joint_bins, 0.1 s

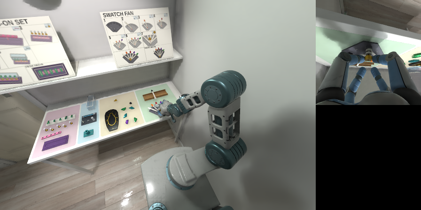R joints 89 -105 23 136 -1 -24 -47, 499 -33 59, 67 22 -71, 26 83 50, 31, tips 0 -27 157, 27 0 157, 0 23 156, -22 0 156. Torso joints 539. Base. Camera 13 140 726, 61 -19 -77, -30 -95 0

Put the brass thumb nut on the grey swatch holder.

128 128 128 128 128 128 128 48 128 128 128 128 128 128 128 128 128 128 128 128 128 128 128 128
